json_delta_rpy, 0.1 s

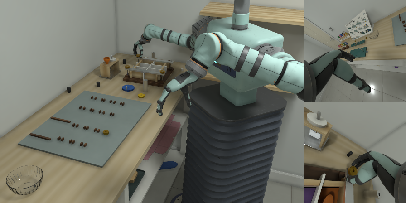R 132 -798 89, 3 3 -100, 30 -96 -2, 31, tips 12 17 105, 20 60 105, 5 61 106. L 484 315 361, 0 0 -100, -100 0 0, 81, tips 13 10 103, 18 -89 104, 3 -90 105. Base. Camera 898 1032 828, -38 -79 -48, -91 42 2

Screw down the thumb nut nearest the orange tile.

{"right": {"position": {"x": 0.1, "y": -0.6, "z": -0.1}, "rotation": {"roll": -0.5, "pitch": -0.3, "yaw": 11.0}, "grip": 0.38}, "left": {"position": {"x": -0.3, "y": 0.1, "z": 0.1}}}
